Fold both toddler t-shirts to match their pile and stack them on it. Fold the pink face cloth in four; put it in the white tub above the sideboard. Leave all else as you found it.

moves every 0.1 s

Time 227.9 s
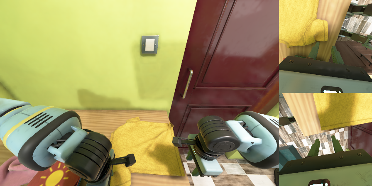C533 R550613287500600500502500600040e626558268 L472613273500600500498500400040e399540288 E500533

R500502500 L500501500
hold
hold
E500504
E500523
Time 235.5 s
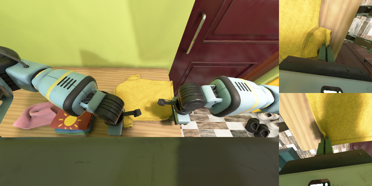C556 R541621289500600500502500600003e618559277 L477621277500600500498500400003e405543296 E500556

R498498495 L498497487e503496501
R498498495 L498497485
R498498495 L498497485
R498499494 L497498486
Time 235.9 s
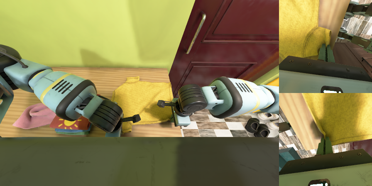C556 R541620286500600500502500600003e618560278 L476619271500600500498500400003e406543296 E500556

R498499494 L497498486
R498499495 L498498487
R498499496 L499499489
R499500497 L499500492
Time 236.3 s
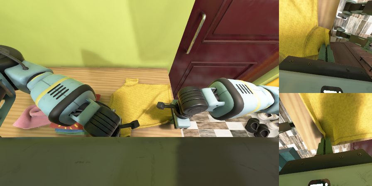C556 R540619284500600500502500600003e617560278 L475619266500600500498500400003e407543297 E500556

R500500498 L499500495
R500500499
hold
hold
hold
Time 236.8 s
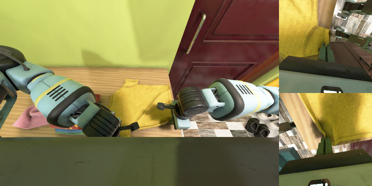C556 R540619284500600500502500600003e617560278 L475619264500600500498500400003e408544297 E500556

R500499501499500500500 L500494501498500500500
R500497501497500500500 L500488503497500500500
R500495501496500500500 L500485506496500500500
R500495502495500500500 L500485508495500500500
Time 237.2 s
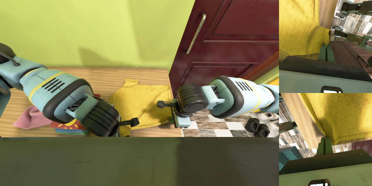C556 R540618284500600495502505600003e617559278 L475614266500600496498496400003e405541296 E500556

R500496503495500500500 L500485510495500500500
R500496503495500500500 L500485512495500500500
R500496503494500500500 L500486514494500500500
R500496504493500500500e498494504 L500486517494500500500
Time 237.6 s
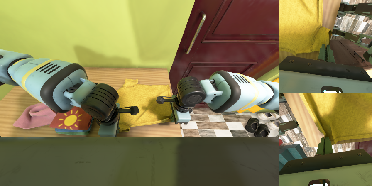C556 R540616285500599487502513599003e616558279 L475607272500599487497487401003e401537294 E500556

R501497506493500500500 L500487521493500501500
R501497507493500500500 L500488526493500501500
R500497508493500500500 L501490531493500500500e499495499
R500497509493500500500 L500491534493500500500
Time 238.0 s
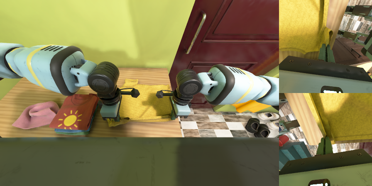C556 R540614288500597477502523597003e615556281 L475602283500597477498477403003e399534293 E500556

R500498509493500500500 L500495534493500500500
R500499509493500500500 L501500532493500500500
R500501509493500500500 L501505531493500501500
R500502510493500501500 L500509531493500501500
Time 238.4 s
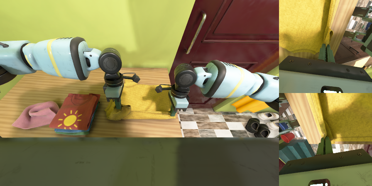C556 R540614292499594467502533594003e613557282 L475602297499594467498467406003e402536294 E500556

R500502509493500500500 L500512528494500500500
R500502508494500500500 L500513525494500500500e513509505
R500503506495500500500 L500513521495500500500
R500503505496500500500 L501513517496500500500
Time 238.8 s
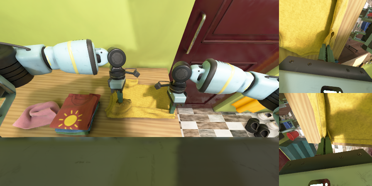C556 R540616296499591459502541591003e610558284 L476608308499591458498458409003e408541297 E500556

R500503504496500500500 L500513513497500500500
R500502504497500500500 L500512512498500500500
R500502503498500500500 L500512510498500500500
R501503503498500500500 L500512508498500501500
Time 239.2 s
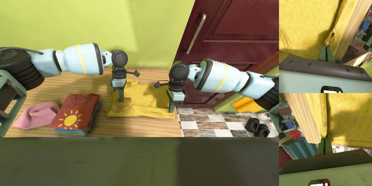C556 R540617297499589455502545589003e608559285 L476613313499589455498455411003e412546298 E500556

R501503502498500500500 L500511506498500501500
R500502501498500500500 L500510504498500500500
L500506502
hold
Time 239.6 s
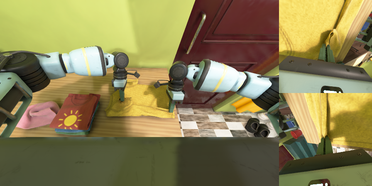C556 R540617298499588453502547588003e608560285 L476616314499588453498453412003e414549298 E500556

R500500500
hold
hold
R500500501502500500515 L500500500502500500515
R500500501505500500500 L500500501505500500500
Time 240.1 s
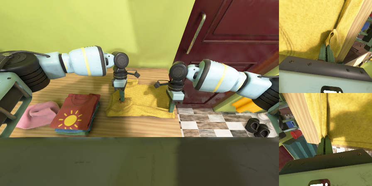C556 R540617298499589454502546589006e608560285 L476616314499589454498454411009e414548298 E500556

R500500501507500500500 L500501501507500500500
R500501501507500500500 L500501502507500500500e495492499
R500501502508500500500 L500501503508500500500
R500501503509500500500 L500501505510500500500
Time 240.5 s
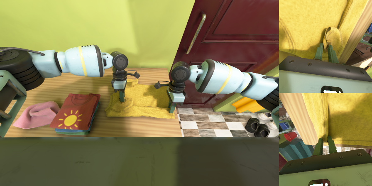C556 R540618299499593464502536593018e610559284 L476617315499593464498464407018e411546298 E500556

R500501504511500499500 L500502505511500499500
R500501506512500499500 L500502507511500499500
R500501508513500500500 L500502510513500500500
R500501510513500500500 L501502513514500500500
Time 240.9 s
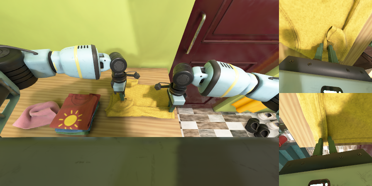C556 R540618301500598481502519598018e612558283 L476618318499598481498481402018e409543297 E500556

R500501512511500500500e503495499 L501501514511500500500
R501500512509500500500 L500501515508500500500
R501499512508500500500 L500500515508500500500
R500499512507500500500 L500499514507500500500
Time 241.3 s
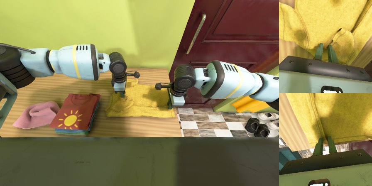C556 R540618306500600496502504600018e613556282 L476618325500600496498496400018e408542297 E500556

R500497513504500500500 L500497512504500500500
R500495514502500500500 L500495511502500500500
R500491515 L500491510e503492501
R500488515 L500488509
